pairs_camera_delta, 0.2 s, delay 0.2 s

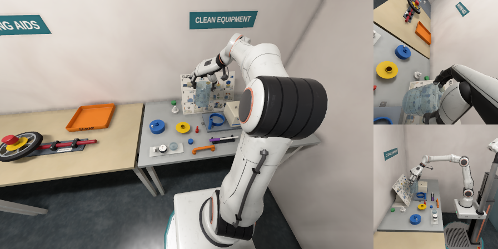R 107 -233 769, 12 39 91, -93 -28 24, 91, tips 22 13 177, 34 124 178, 9 126 178, -14 61 79, -31 59 72. Base. Camera 691, 0 -68 -74

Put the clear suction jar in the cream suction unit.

position x=+84 y=+54 z=+13 rotation rx=-0.7 ry=+0.4 rz=-0.2 grip=-15 thumb thumb_x=+1 thumb_y=+25 thumb_z=-2 index index_x=-1 index_y=-13 index_z=+0 middle middle_x=+0 middle_y=-12 middle_z=-1 ring ring_x=+0 ring_y=+0 ring_z=+0 little little_x=+1 little_y=-1 little_z=+1 | base forward=+0 left=+0 turn_left=+0.0
